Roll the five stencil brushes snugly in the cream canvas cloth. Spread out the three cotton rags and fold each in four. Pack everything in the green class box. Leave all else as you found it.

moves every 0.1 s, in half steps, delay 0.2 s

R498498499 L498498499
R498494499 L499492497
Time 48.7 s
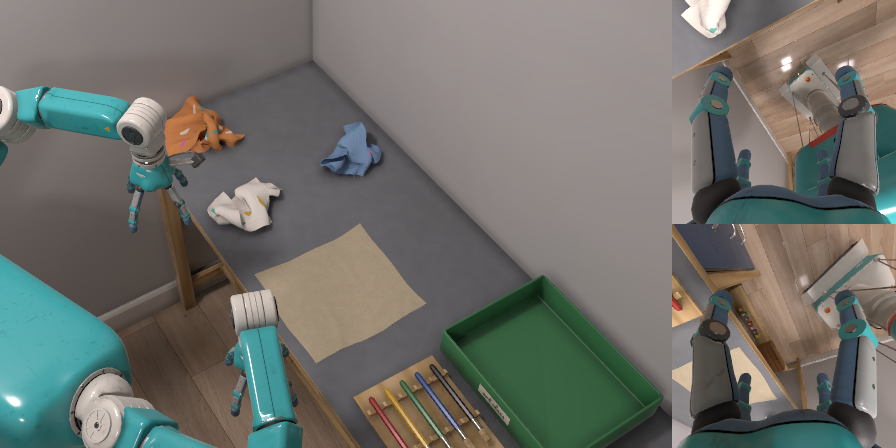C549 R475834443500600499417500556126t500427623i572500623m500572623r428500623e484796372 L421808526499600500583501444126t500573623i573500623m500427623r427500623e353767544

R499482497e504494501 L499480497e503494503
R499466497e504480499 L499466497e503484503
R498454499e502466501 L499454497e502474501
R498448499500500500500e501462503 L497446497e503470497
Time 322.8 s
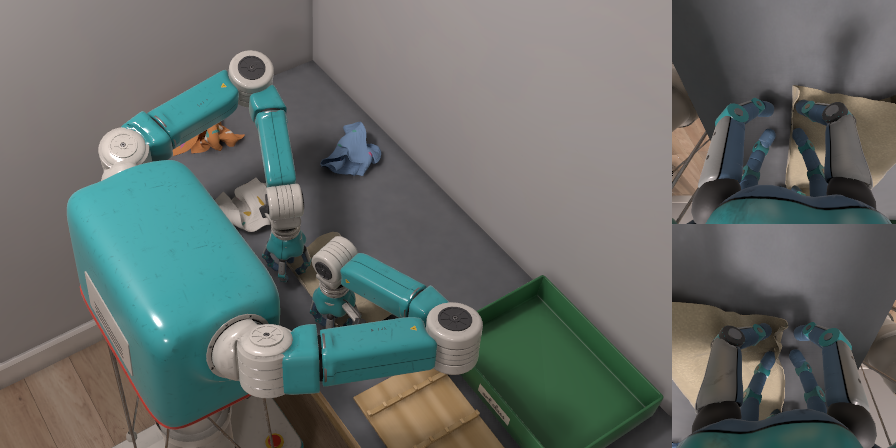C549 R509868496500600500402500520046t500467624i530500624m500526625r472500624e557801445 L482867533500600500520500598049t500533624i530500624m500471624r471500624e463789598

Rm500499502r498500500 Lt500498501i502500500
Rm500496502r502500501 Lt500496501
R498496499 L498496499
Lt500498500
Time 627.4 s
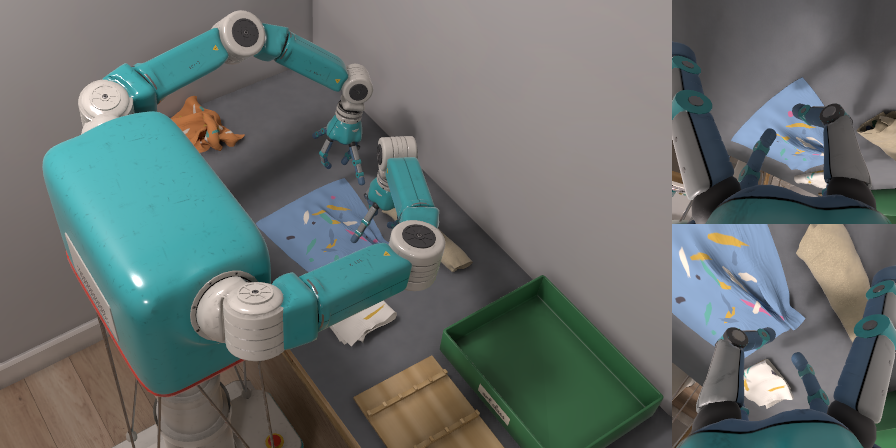C549 R537845549495600508570509429030t500478623i596500608m500522623r407500611e540781473 L509852600482597484581524553030t500521623i596500608m500478623r403500608e456763600

R501494498497534501500 L496486501506500494500
R499494497496534501500 L496486501504500495500
R501494498496536501500 L493488502504500495500
R500494500497536501500 L493486502506500494500
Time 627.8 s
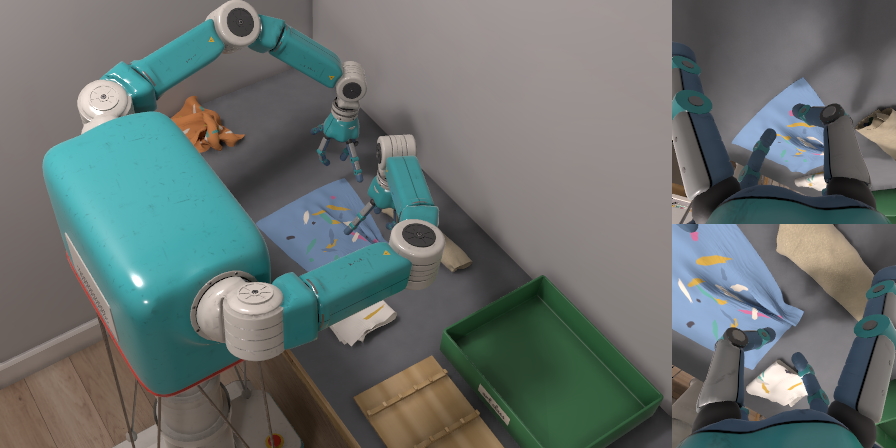C549 R538844548496600507548508413030t500478623i596500608m500522623r407500611e540780473 L508850601486598488582518554030t500521623i596500608m500478623r403500608e454758602

R500494500497534501500 L494486500506500496500
R499496497497534501500 L496488499506500496500
R501496498497536501500 L497490501504500495500
R501496498497536501500 L496490501504500495500
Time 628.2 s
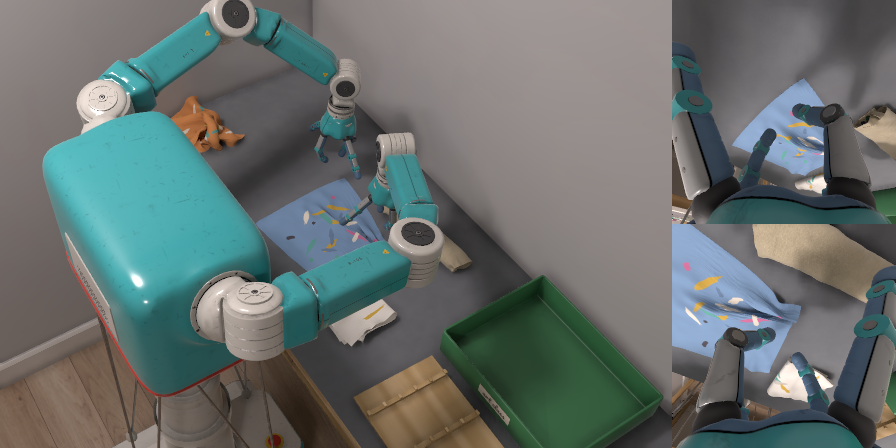C549 R538843548497600506524506403030t500478623i596500608m500522623r407500611e540780474 L507847601489599492583514554030t500521623i596500608m500478623r403500608e452754603

R500496500497534501500 L496490501504500495500
R498496499497534501500 L496492499503500497500
R500498500497536501500 L497494497503500497500
R500498500497536501500 L499494497503500497500
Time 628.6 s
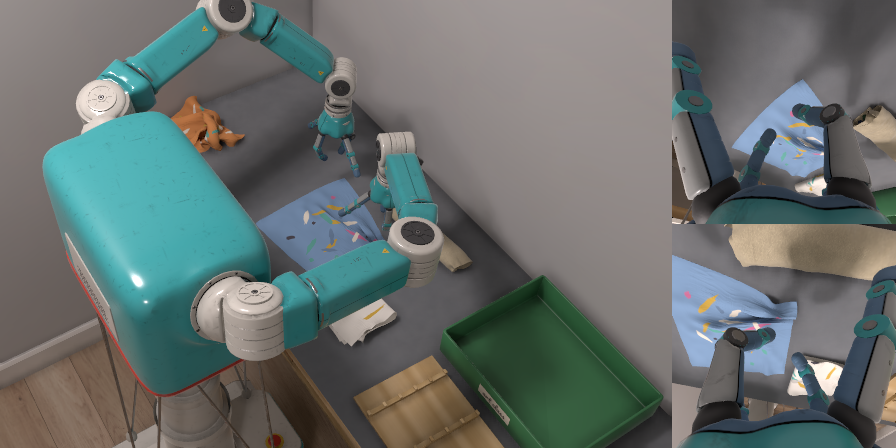C549 R538843548498600505497505400030t500478623i596500608m500522623r407500611e540780474 L506846601493600495583509555030t500521623i596500608m500478623r403500608e451751603

R499498497498534499500 L498492499503500497500
R498498499498534499500 L498492499502500494500
R498500499496536501500 L498494499502500494500
R498500499496536501500 L496496499
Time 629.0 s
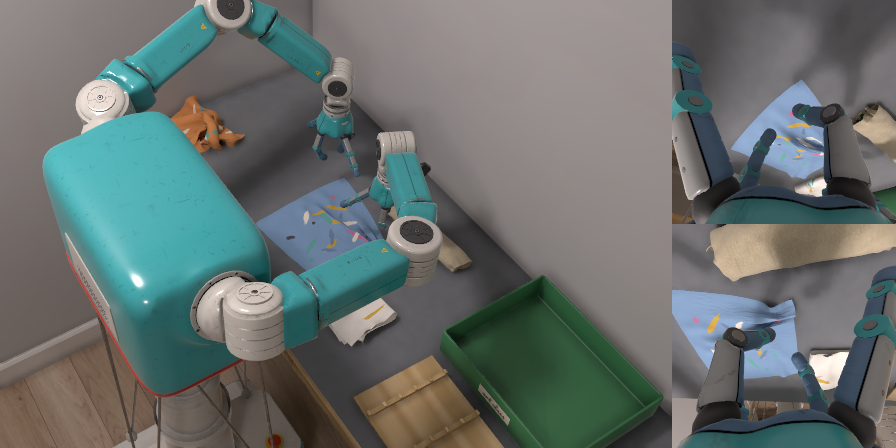C549 R538843548498600504471503404030t500478623i596500608m500522623r407500611e540780475 L506845601495600497583506555030t500521623i596500608m500478623r403500608e450749603

R498500499498534499500e497508503 L499496497503500499500
R501500498498534499500 L499494497503500497500
R500502500498534499500
R500500500498534499500 L497496497501500498500
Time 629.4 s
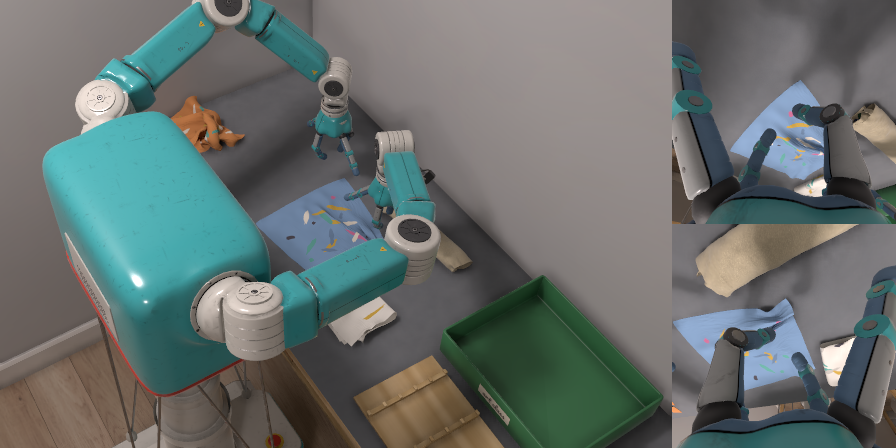C549 R538844548499600502447501415030t500478623i596500608m500522623r407500611e539781476 L506845601498600498583503555030t500521623i596500608m500478623r403500608e450747603

R498500499497532501500 L499498497501500498500
R498500499497530501500 L501498496
R498500499498526499500 L499498496501500498500
R498500499498520499500 L499498496
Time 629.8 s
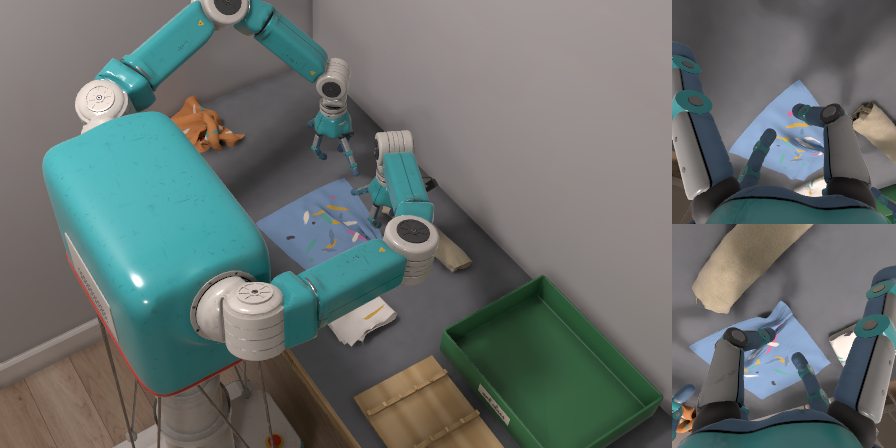C549 R539845548500600501427500431030t500478623i596500608m500522623r407500611e538781476 L506844601499600499584501555030t500521623i596500608m500478623r403500608e449746603

R498498499500514500500 L499498496
R498498499500510500500
hold
hold
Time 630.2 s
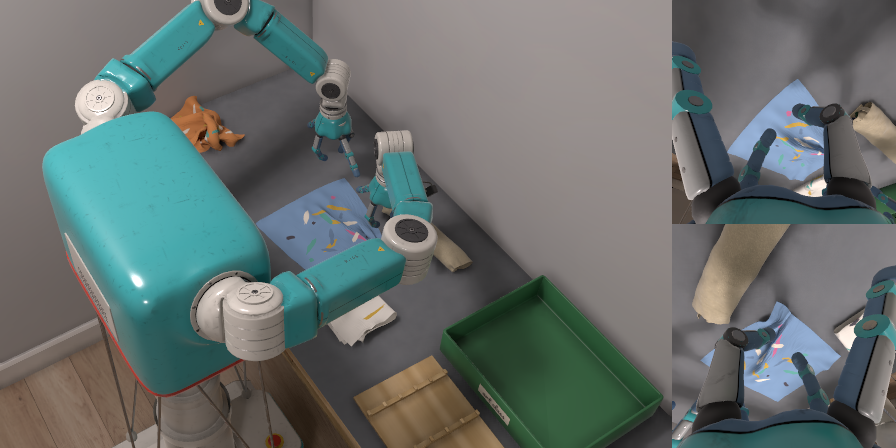C549 R538845548500600500417500444030t500478623i596500608m500522623r407500611e538782477 L506845600500600500584500555030t500521623i596500608m500478623r403500608e449746603

Rm500499500 L498498499
R500504500t500505500m500495500 L501504498
R502512501 L504510495
R501518503t500505500m500495500 L504514495
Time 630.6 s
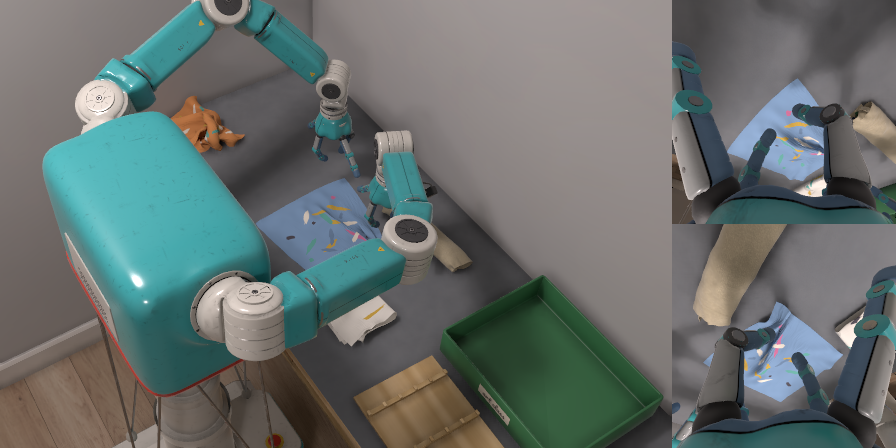C549 R538845548500600500416500445029t500479623i596500608m500521623r407500611e537782477 L507845600500600500584500555030t500521623i596500608m500478623r403500608e450747603

R503518503502500501500t500505500m500495500 L506514496
R503518503t500505500m500495500 L504514495
R501518503t500505500m500495500 L504516495
R501518504t500505500m500494500 L506516496
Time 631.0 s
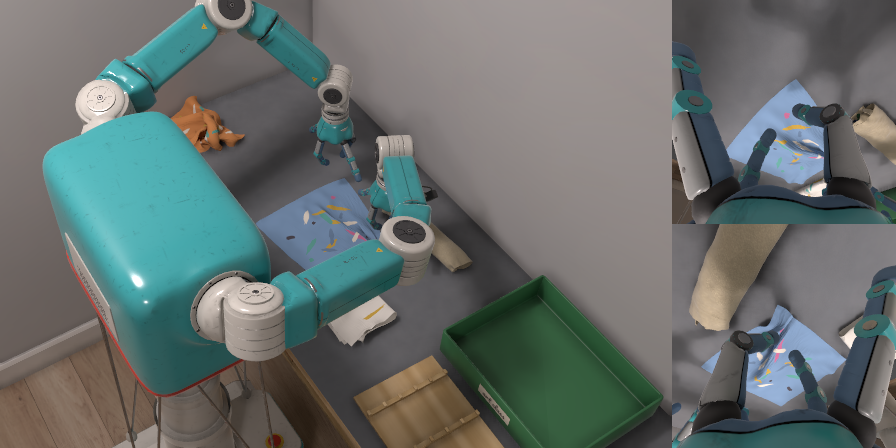C549 R539850549499600501416500445017t500485623i596500608m500516623r407500611e536784478 L508848599500600500584500555030t500521623i596500608m500478623r403500608e452750602

R501518504t500505500m500494500 L506514496
R501518503502500501500t500505500m500494500 L504514495
R501520503t500505500m500494500 L504516495
R502520501t500505500m500494499 L504516495
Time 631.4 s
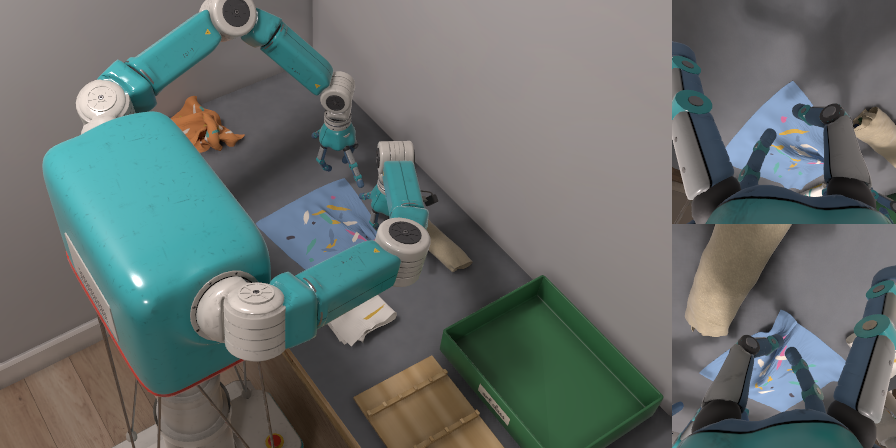C549 R540854550500600501416500445006t500491623i596500608m500510624r407500611e535786479 L509852598500600500584500555030t500521623i596500608m500478623r403500608e453752602

R499518502t500503498i499500501m500494497r497500498 L503516497
R499518502t500507496i496500504m500488493r499500499 L503516497
R499518502t500504497i495500504m500493496r502500502 L503514497
R500516500t500504498i495500504r503500503 L503512497
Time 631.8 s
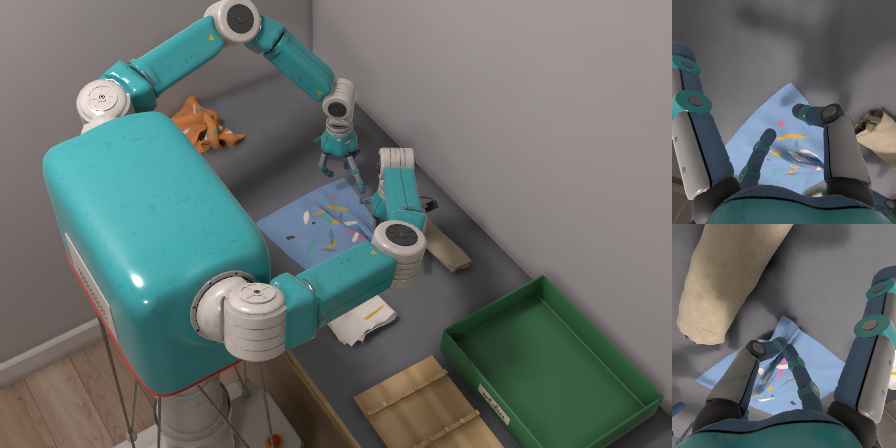C549 R540858550499600501416500445000t500495624i596500608m500506624r406500611e533789480 L510856598500600500584500555030t500521623i596500608m500478623r403500608e455755601

R500512500i496500503r504500503 L501510496
R498506499i496500503r502500502 L501506498
Ri496500503
R498498499
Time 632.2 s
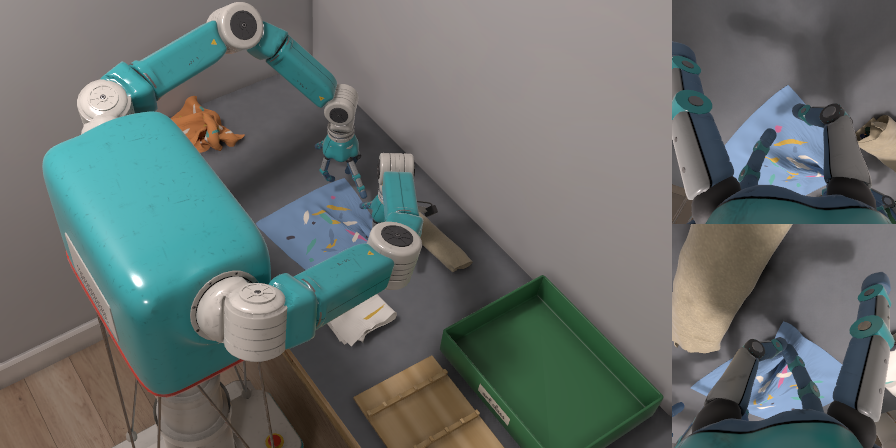C549 R541863551499600501416500445000t500495623i591500613m500505623r409500613e531791481 L511859597500600500584500555030t500521623i596500608m500478623r403500608e456758600

Rt500503498 L499496497
Rm500495497
hold
hold
L499494497
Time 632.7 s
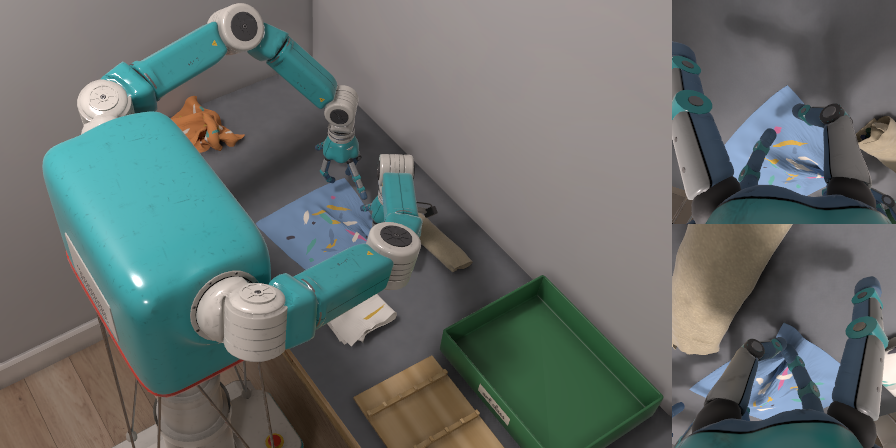C549 R541863551499600501416500445000t500495623i587500616m500505623r410500614e531791481 L511860597500600500584500555030t500521623i596500608m500478623r403500608e456759600

hold
L498496499
hold
Rt500503498
R498500499m500496497
R501504498
R501508498
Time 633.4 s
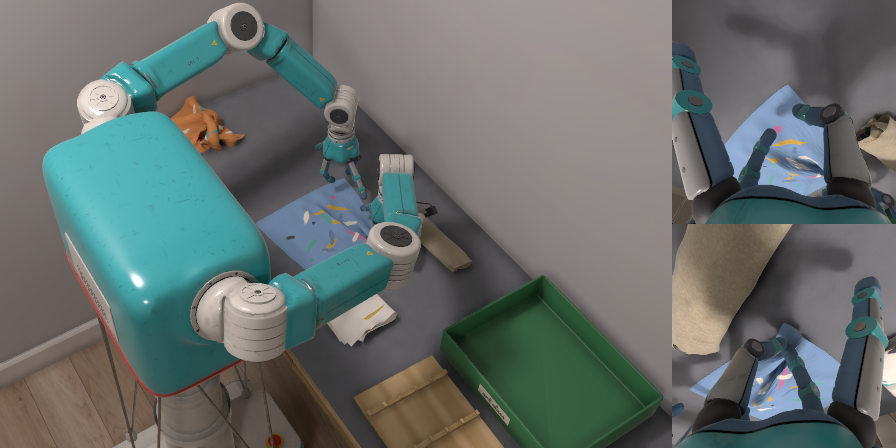C549 R541863551499600501416500445000t500495623i587500616m500505623r410500614e531791481 L511860597500600500584500555030t500521623i596500608m500478623r403500608e456758600

R501508498t500502499
R499508497
R499508497
R501508498m500496498
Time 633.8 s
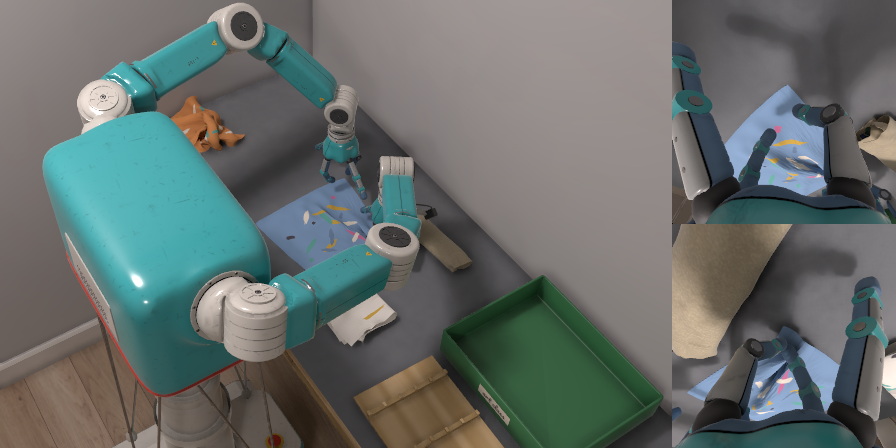C549 R541865551499600501416500445000t500495622i587500616m500505623r410500614e531792481 L511860597500600500584500555030t500521623i596500608m500478623r403500608e456758600

R500508500t500506497m500491495
R500508500t500509495i497500502m500487492r501500501
R501508498i496500503m500486492r503500502
R501506498i495500503r503500502
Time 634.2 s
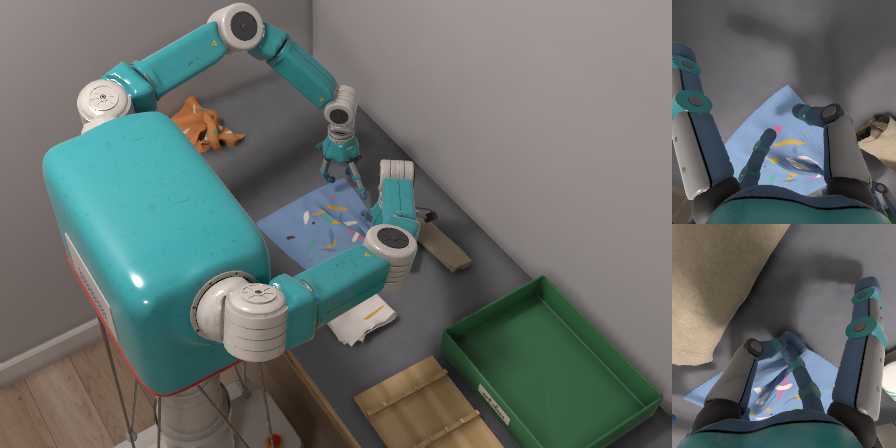C549 R541867550499600501416500445000t500495622i587500616m500505622r410500614e530793482 L511860597500600500584500555030t500521623i596500608m500478623r403500608e456758600

Rr503500502
Ri498500501r504500502
R503504499500502500500t500509496i498500501m500486493r504500502
Ri497500501r504500502
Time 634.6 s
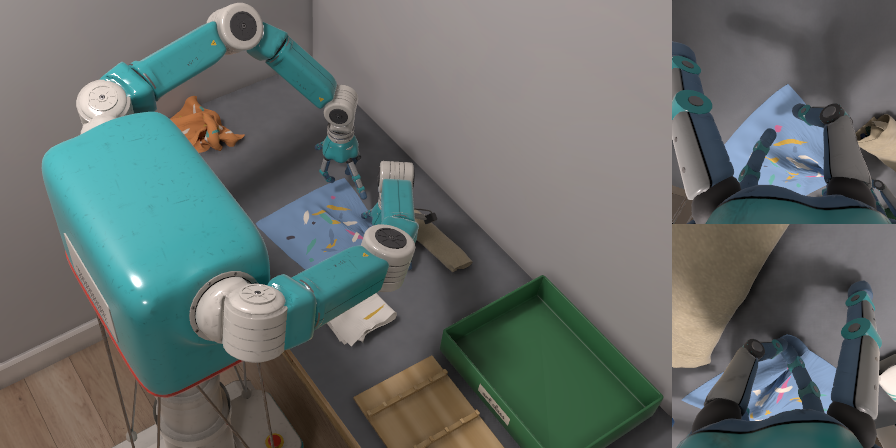C549 R541868550499600501417500445000t500496622i582500619m500504622r414500617e529794482 L511859597500600500584500555030t500521623i596500608m500478623r403500608e456759600

R504506501t500509495r505500503
R509506503i497500501r505500503
R513508505i496500502
R515508505
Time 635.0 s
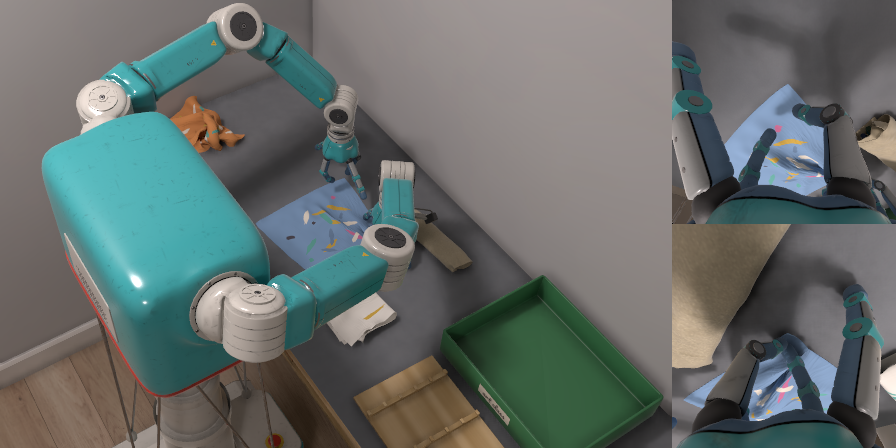C549 R541868551499600501416500445000t500496623i579500620m500504623r419500620e529793482 L511859597500600500584500555030t500521623i596500608m500478623r403500608e456759600

R517508506
R517508506
R518508504
R518508504
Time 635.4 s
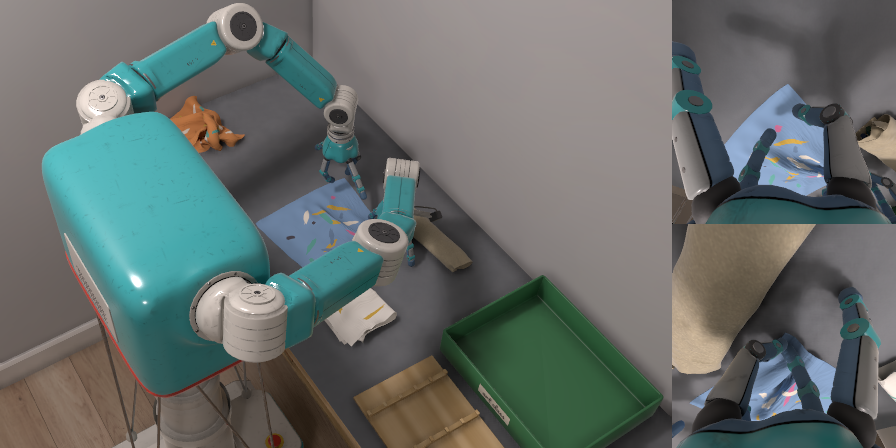C549 R544868552499600501416500445000t500496623i575500622m500504623r422500621e526793485 L511859597500600500584500555030t500521623i596500608m500478623r403500608e456759600

R520508505
R520510505
R514510503
hold
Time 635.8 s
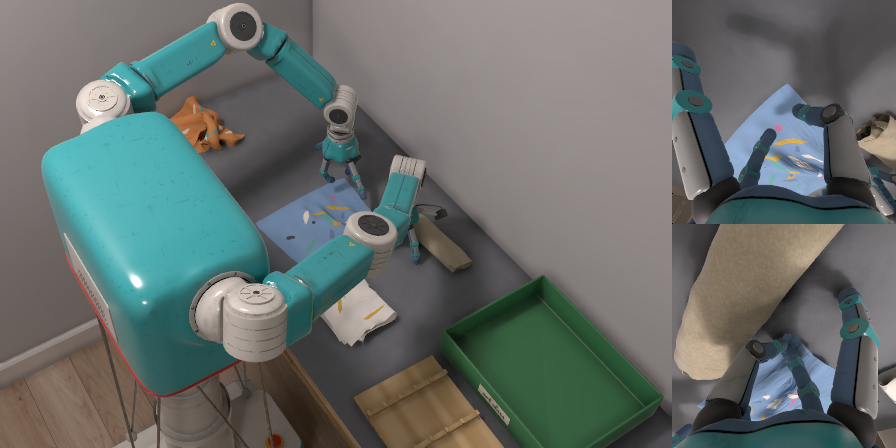C549 R547868554499600501416500445000t500496623i575500622m500504623r422500621e522793489 L511859597500600500584500555030t500521623i596500608m500478623r403500608e456759600

hold
hold
R503502497
R503494497
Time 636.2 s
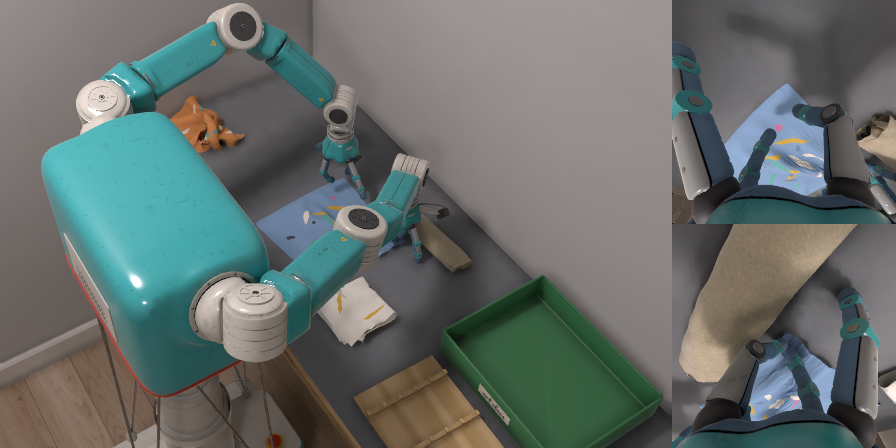C549 R548868554499600501416500445000t500496623i575500622m500504623r422500621e517792492 L511859597500600500584500555030t500521623i596500608m500478623r403500608e456759600

R501488498500500500500
R496480499
R492476499m500486491
R491480497
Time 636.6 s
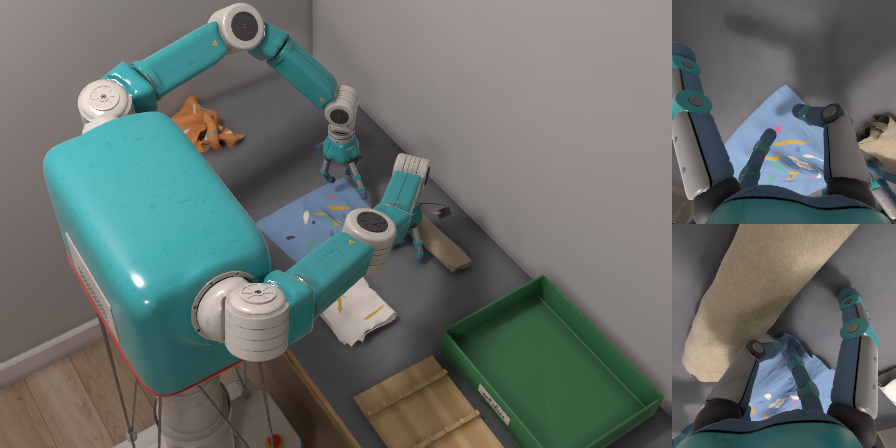C549 R549866554499600501416500445000t500496623i575500622m500504623r422500621e521792490 L511860597500600500584500555030t500521623i596500608m500478623r403500608e456759600

R488484498498500499500
R484484497
R482484496
R487488495t500507496i498500501m500490494r502500500
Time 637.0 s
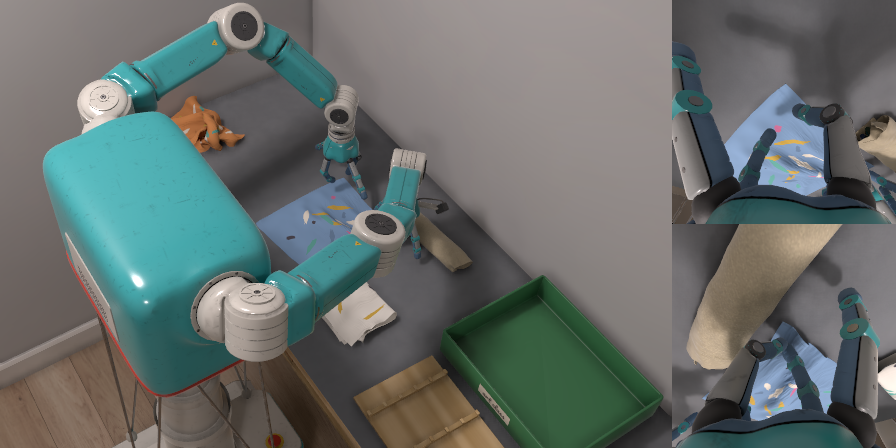C549 R546863554499600501416500446000t500496623i575500622m500504623r422500621e525790488 L511860597500600500584500555030t500521623i596500608m500478623r403500608e456758600

Rt500503498i502500499m500495497r499500499
R498496499499500497500i506500497m500496497r496500498
R498496499t500503498i509500496r493500496
R498496499500500500500t500503498i508500496r494500496
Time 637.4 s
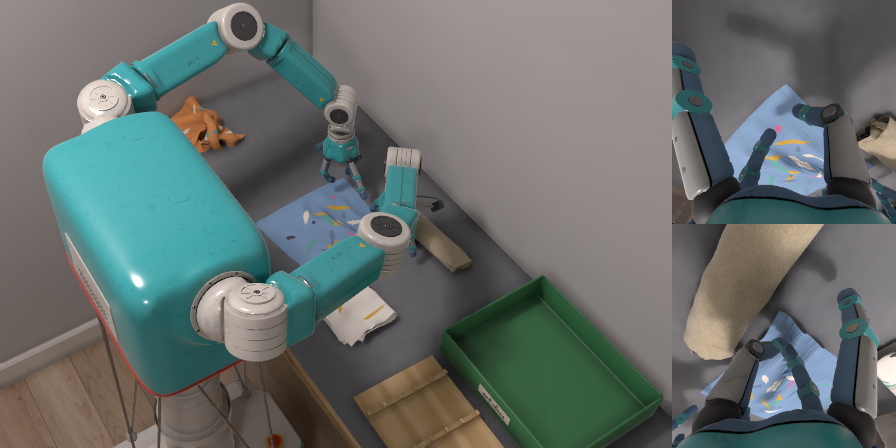C549 R544862553499600500416500446000t500495623i575500622m500504623r423500621e527790486 L511860597500600500584500555030t500521623i596500608m500478623r403500608e456758600

Rt500502498i505500497r495500497
Rt500497499i505500496m500501499r494500497
Rt500489500i508500494m500511500r490500494
Rt500484501i511500492m500518501r490500492
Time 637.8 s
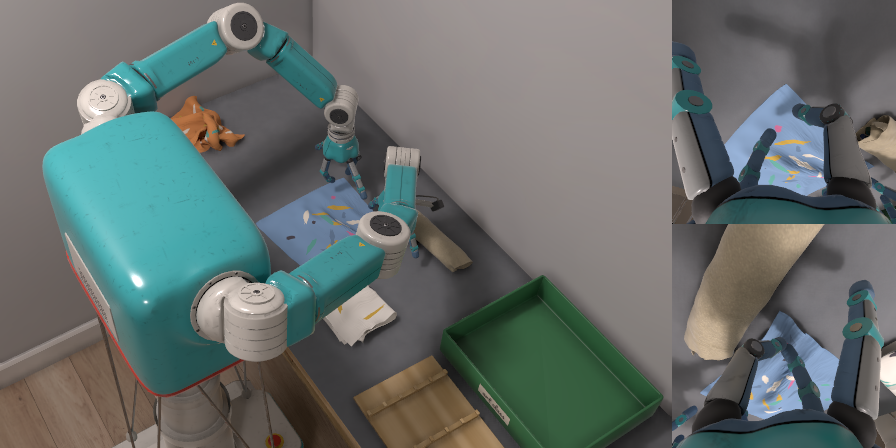C549 R544861553500600500416500446000t500494623i584500618m500505623r416500617e527789486 L511860597500600500584500555030t500521623i596500608m500478623r403500608e456758600

Rt500486501r493500494
Ri506500495r495500496
Ri502500498
hold
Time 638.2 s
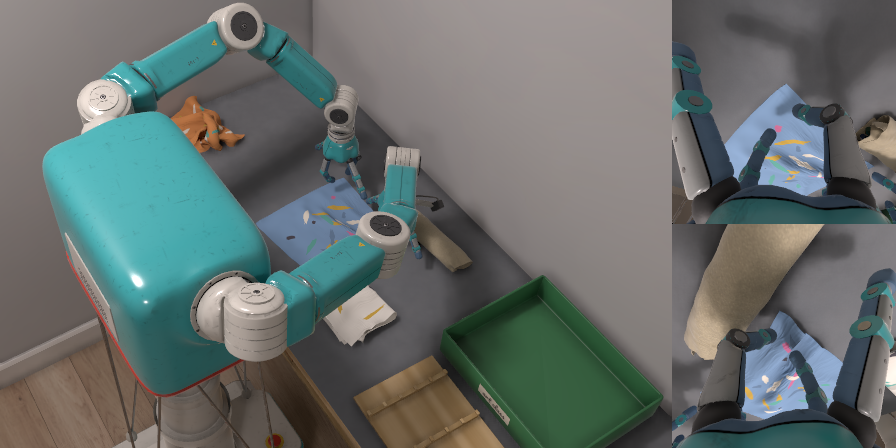C549 R544861553500600500416500446027t500479623i595500610m500520623r406500610e527789486 L511860597500600500584500555030t500521623i596500608m500478623r403500608e456758600

Rt500501500i502500498r499500499
Rm500499500
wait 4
R498504499 L500506500
R500512500 L499514502
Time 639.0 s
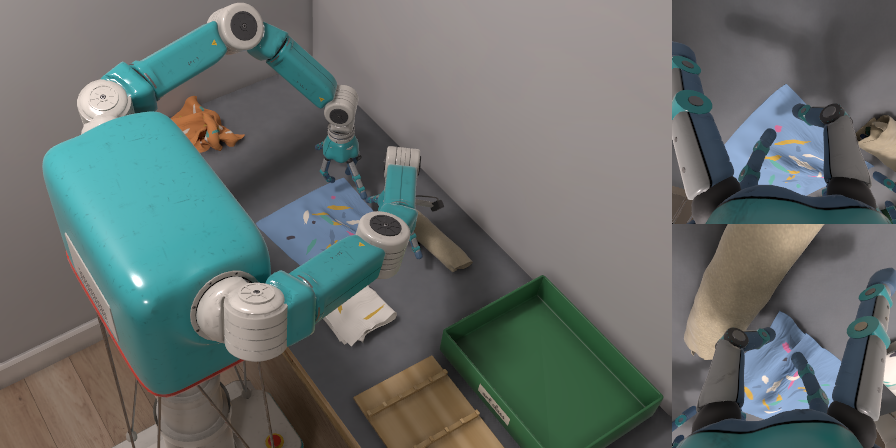C549 R544861553500600500416500446030t500478623i595500610m500522623r404500609e527790486 L511860597500600500584500555030t500521623i596500608m500478623r403500608e456758600

R500518500 L499520502
R500518500 L499520502
R498518499 L499520502r501500501
R498516499 L500520500
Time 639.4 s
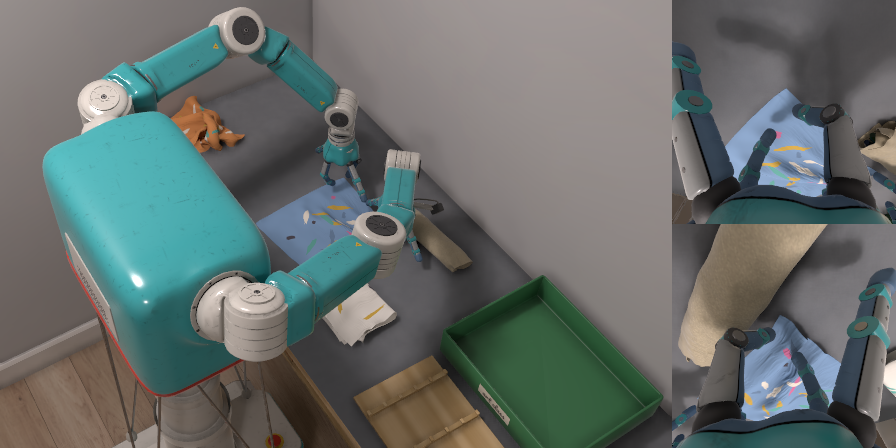C549 R545865554500600500416500446030t500478623i595500610m500521623r404500609e525791487 L511863598500600500584500555030t500521623i596500608m500478623r403500608e457761600

R498514499r499500499 L498518499
R498512499r498500498 L498514499r501500500
hold
L500504500r501500500
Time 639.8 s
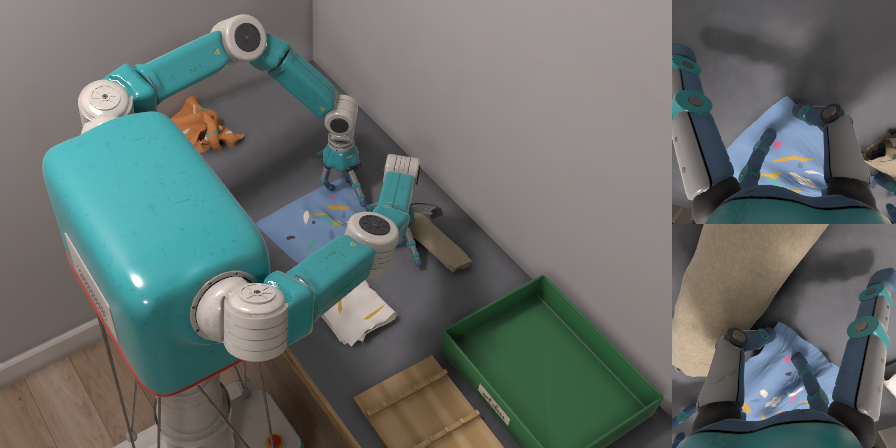C549 R545868554500600500416500446029t500479623i595500610m500521623r406500610e522793489 L511867598500600500584500555030t500521623i596500608m500478623r403500608e457765599

Rm500501500r497500497 Lm500500501r502500501
Lr499500500
Rt500504500i501500499m500497500r498500498 Lt500496498i498500502m500506498r499500500
R498508499m500497501r499500500 Lt500490496i496500503m500514494r501500501
Rt500504500m500499501 Lt500485493i495500504m500522489r505500504
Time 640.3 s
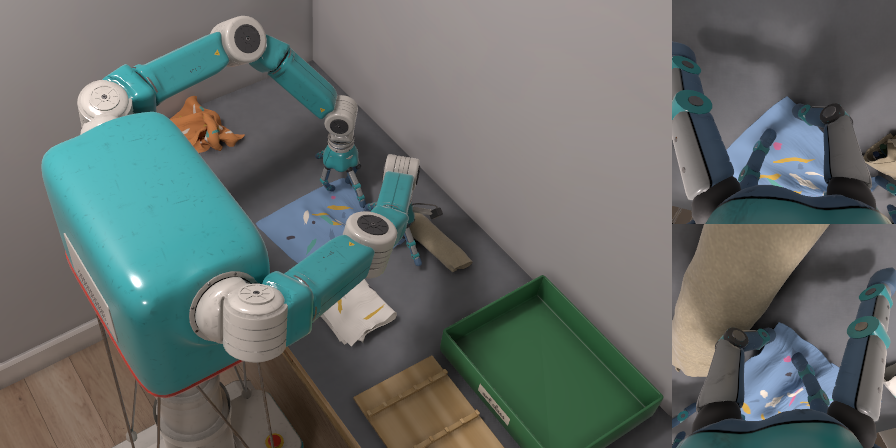C549 R545868554500600500416500446029t500479623i595500610m500522622r404500608e522793489 L511868598500600500584500555030t500521623i596500608m500478623r406500610e457766599

Rt500505500m500501500 Lt500487494i495500504m500519490
Rt500505500r501500501 Lt500496499i495500504m500506498r505500504
Lt500499501i495500504r505500504
Rt500505500m500501501 Lt500498500i494500504m500503500r506500504
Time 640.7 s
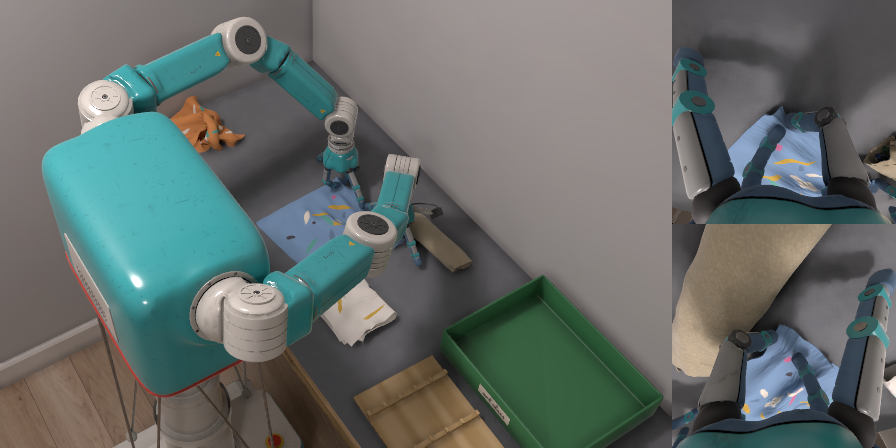C549 R545868554500600500416500445026t500483623i594500610m500522623r403500608e521793489 L511868598500600500584500555001t500509617i592500612m500495615r409500613e458766599

Rt500505500 Lt500495498i494500504m500506498r506500504
Rt500505500 Lt500491496i494500503m500510496r506500504
Rt500505500 Lt500489495i494500503m500511494r505500503
Rt500505500 Lt500489495i494500503m500512494
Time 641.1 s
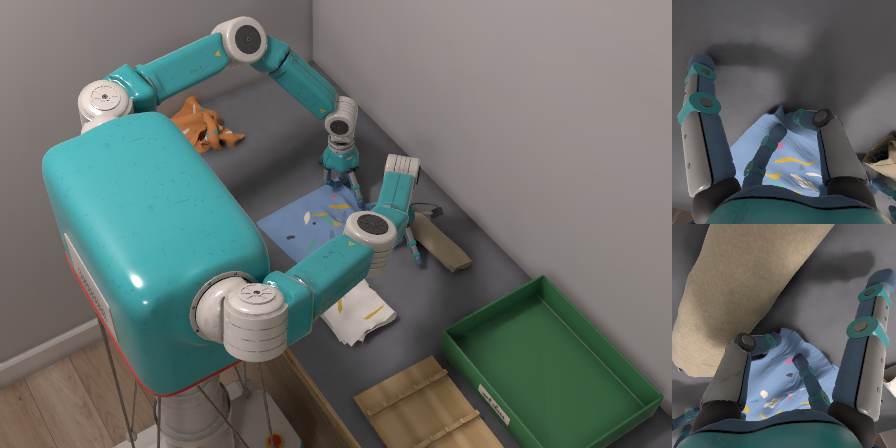C549 R545868554501600500416501445022t500488623i594500610m500523623r403500608e521793489 L511868598500600500584500555000t500509619i585500617m500495616r415500617e458766599

Rt500505500 Lt500489494i495500503
Rt500505500 Lt500489494i496500502m500513493r502500501
Rt500505500 Li497500502m500514492
Rt500505500 Lt500489493
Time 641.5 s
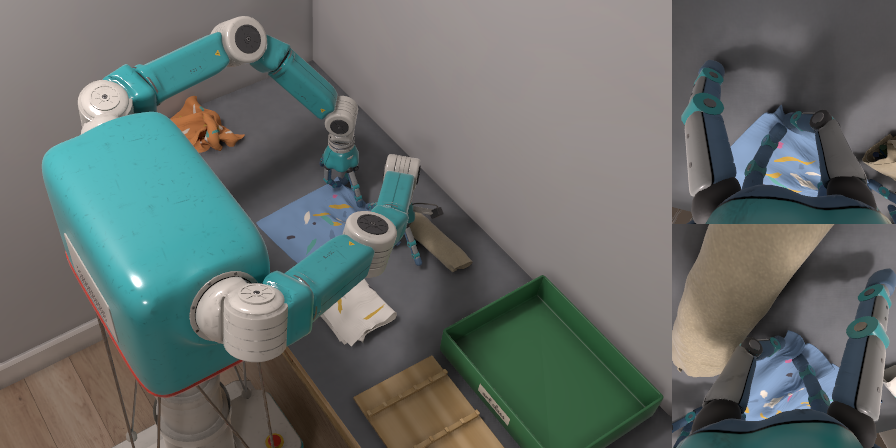C549 R545868554500600500416500445015t500494623i594500610m500523623r403500608e521793489 L511868598500600500584500555000t500508620i578500621m500495618r420500620e458766599

Rt500505500 Lt500488493
Rt500503498m500495499r501500501 Lm500514491r501500500
Rt500509493i499500500m500485494r504500504
Rt500514489i497500503m500477489r505500504 Lr501500500
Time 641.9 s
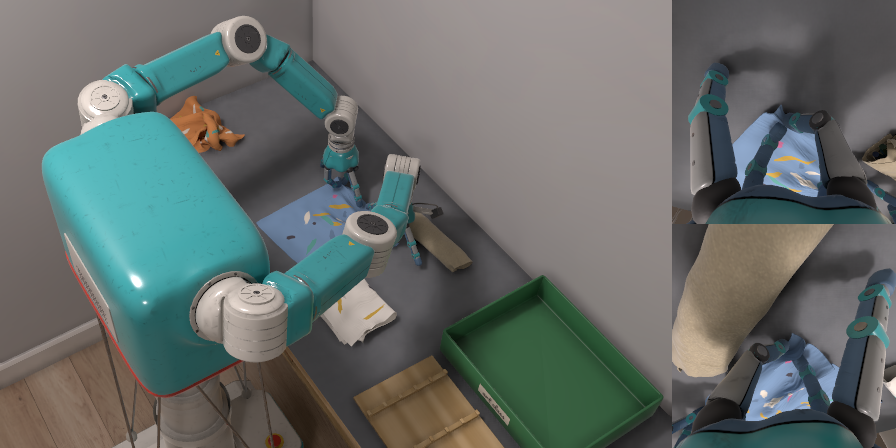C549 R545868554500600500416500445010t500499623i594500610m500523623r403500608e521793489 L511868598500600500584500555000t500508620i576500622m500495618r421500621e458766599

Ri495500504m500479489r505500504 Lr503500501
Ri495500504m500480490r505500504
Ri495500503r505500504
Ri496500503r505500504
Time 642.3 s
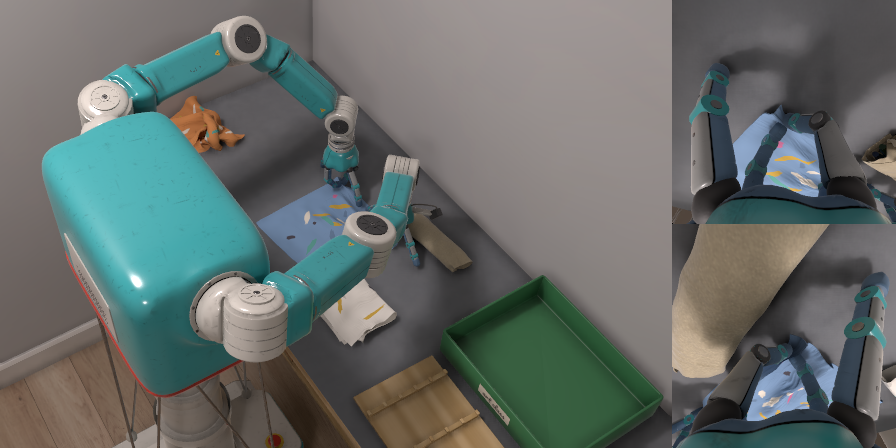C549 R544868554500600500416500445001t500503620i591500613m500518620r408500612e521793489 L511868598500600500584500555000t500507621i576500622m500495619r423500621e458766599

Ri497500502r506500504
Ri496500503
Ri498500501
Rr503500502
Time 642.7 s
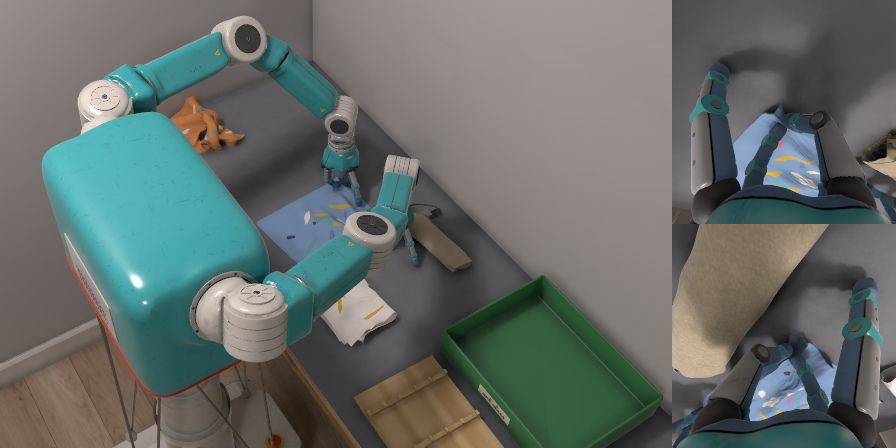C549 R544868554500600500416500445001t500503620i586500617m500518620r414500617e521793489 L511868598500600500584500555000t500507621i576500622m500495619r425500622e458766599

Ri501500500r503500502
hold
Rr501500500
Ri501500499
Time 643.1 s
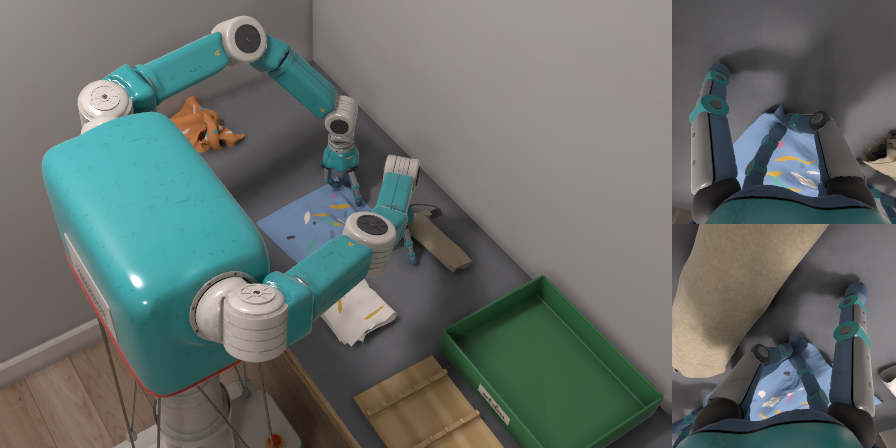C549 R544868554500600500416500445001t500503620i581500620m500518620r418500619e521793489 L511868598500600500584500555000t500507621i576500622m500495619r425500622e458766599

Ri498500501
Rr503500501
Ri497500502r504500502
Ri497500502r504500502
Ri498500501r504500502
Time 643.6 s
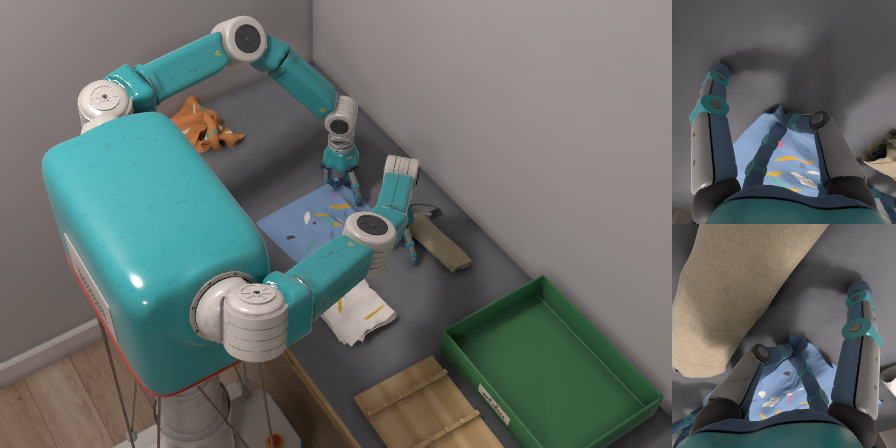C549 R544868554500600500416500445001t500503620i582500619m500518620r421500620e521793489 L511868598500600500584500555000t500507621i576500622m500495619r425500622e458766599

Ri500500499
Ri500500499
Ri498500501r501500500
R501500498i495500502 L498500499
R501494498 L498492499
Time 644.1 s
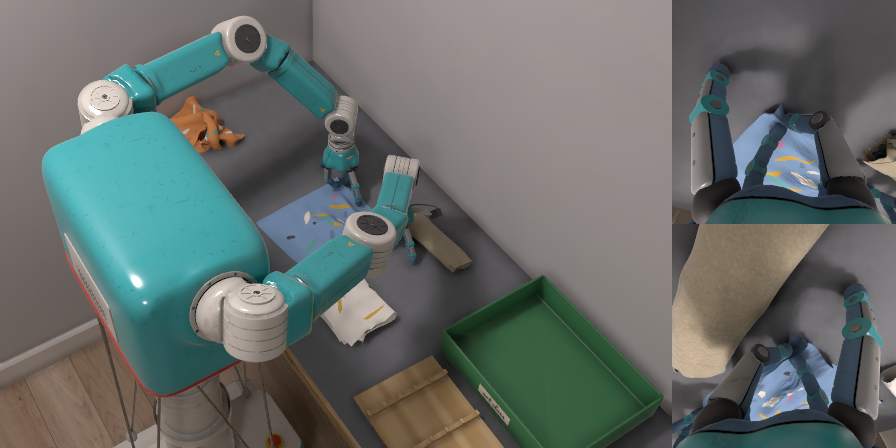C549 R544868554500600500416500445001t500503620i580500620m500518620r424500622e521793489 L511868598500600500584500555000t500507621i576500622m500495619r425500622e458766599

R501484498 L498482499
R499470497 L496468499
R497460497 L493460495501500498500m500515490
R492460493503498499500 L487460489
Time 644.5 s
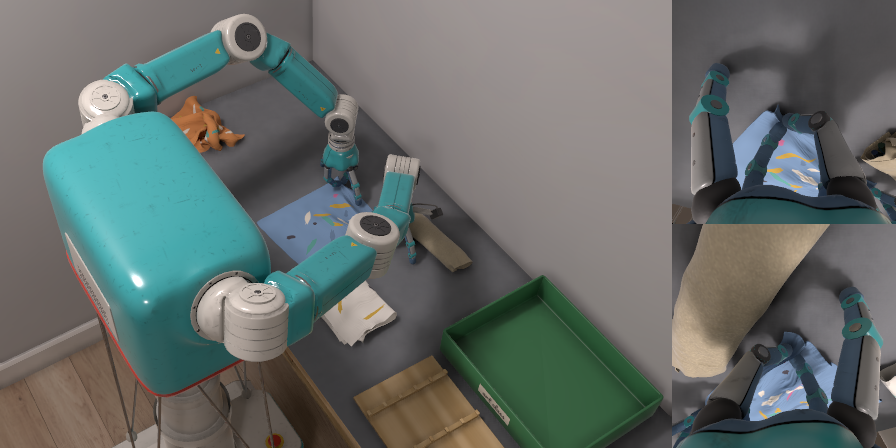C549 R545867554500600500416500445000t500503620i576500622m500516620r425500622e523792488 L511866598500600500584500555000t500507621i576500622m500495619r425500622e457764599

R487462489503498497500 L481462487503498497500
R484464486504498495500 L478464484504498495500
R480464485504498495500 L477466481504498495500e480462510
R477468481504498495500 L473472480504496495500e482468509
